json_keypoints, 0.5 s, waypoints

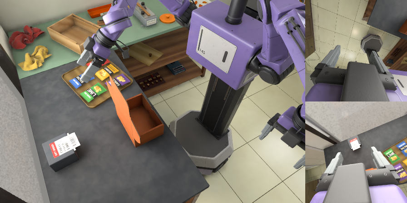R 667 -146 404, 69 -15 -71, -31 -95 -10, 90. L 390 450 401, 0 0 -100, 0 -100 0, 94. Base. Camera 821 450 934, -38 -49 -78, -79 61 0
{"right": {"points": [584.2, -128.0, 489.5, 683.7, -93.5, 409.9, 649.8, -197.5, 398.5]}, "left": {"points": [389.5, 450.3, 521.4, 389.5, 393.1, 401.4, 389.6, 507.1, 401.3]}, "base": [0.0, 0.0, 0.000]}

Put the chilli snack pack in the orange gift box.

{"right": {"points": [622.5, -262.9, 435.1, 743.0, -220.3, 402.3, 724.2, -326.4, 380.1]}, "left": {"points": [389.3, 450.2, 521.4, 389.4, 393.2, 401.5, 389.5, 507.2, 401.4]}}
